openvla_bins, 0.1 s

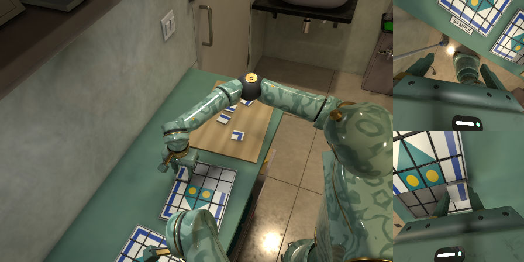R -45 142 1089, 8 66 75, -94 -19 27, 43. L 8 308 681, 7 65 75, 16 -75 64, 110. Base. Camera 1801, -8 -66 -75

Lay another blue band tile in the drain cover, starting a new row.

128 130 130 128 128 128 91 128 128 128 128 128 128 255 128 128 128
